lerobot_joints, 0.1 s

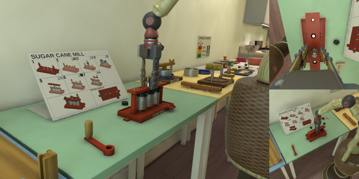R joints -26 12 36 95 0 37 -69, 506 228 138, 0 0 -100, 100 7 0, 45. Torso joints 349. Base. Camera -101 991 355, 65 -72 -25, -73 -68 3
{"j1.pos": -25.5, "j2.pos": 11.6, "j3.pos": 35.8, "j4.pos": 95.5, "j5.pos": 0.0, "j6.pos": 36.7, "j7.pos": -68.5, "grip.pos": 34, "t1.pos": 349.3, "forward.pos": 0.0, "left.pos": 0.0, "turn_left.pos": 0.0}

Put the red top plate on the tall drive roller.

{"j1.pos": -25.6, "j2.pos": 11.9, "j3.pos": 35.9, "j4.pos": 95.4, "j5.pos": 0.0, "j6.pos": 36.4, "j7.pos": -68.5, "grip.pos": 26, "t1.pos": 349.4, "forward.pos": 0.1, "left.pos": 0.0, "turn_left.pos": 0.0}
